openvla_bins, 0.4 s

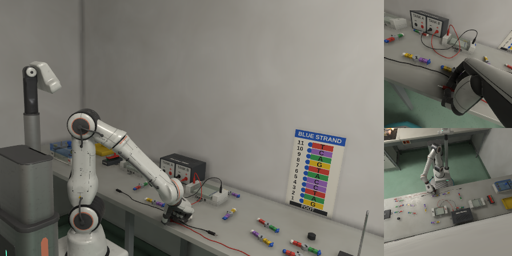R -105 435 1391, -34 85 41, 61 -13 78, 0, tips 24 52 154, 26 78 156, 9 64 89, -14 60 80, -31 59 72. Base. Camera 720, 7 -98 -21

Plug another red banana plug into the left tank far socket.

130 103 123 131 129 133 0 128 128 128 128 128 128 128 128 128 127 129 127 128 128 128 128 128 128
